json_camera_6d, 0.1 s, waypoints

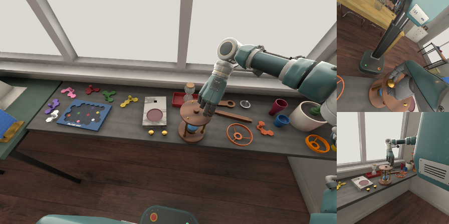R 166 -6 576, 0 59 81, -51 69 -51, 21, tips 14 27 125, 24 62 127, 7 63 126, -10 40 66, -21 39 59. Base. Camera 658, 0 -60 -80
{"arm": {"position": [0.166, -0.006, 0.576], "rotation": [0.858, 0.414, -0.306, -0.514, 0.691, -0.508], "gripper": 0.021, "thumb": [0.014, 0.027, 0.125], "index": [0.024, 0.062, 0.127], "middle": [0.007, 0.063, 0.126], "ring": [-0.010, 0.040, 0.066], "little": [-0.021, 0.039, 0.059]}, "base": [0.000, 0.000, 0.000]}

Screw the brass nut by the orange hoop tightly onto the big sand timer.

{"arm": {"position": [0.168, -0.007, 0.578], "rotation": [0.443, 0.725, -0.528, -0.897, 0.354, -0.266], "gripper": 0.004, "thumb": [0.015, 0.041, 0.122], "index": [0.023, 0.058, 0.124], "middle": [0.006, 0.059, 0.124], "ring": [-0.010, 0.040, 0.063], "little": [-0.020, 0.039, 0.057]}, "base": [0.000, 0.000, 0.000]}
